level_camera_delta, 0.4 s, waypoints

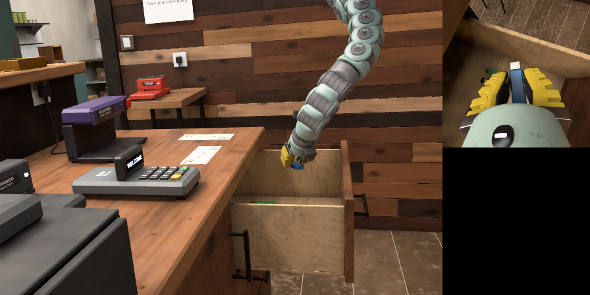R 179 372 1174, -19 76 62, 96 1 27, 20. Camera 513, -2 26 96, 100 8 0

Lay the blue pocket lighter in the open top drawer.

R500551500500500500487
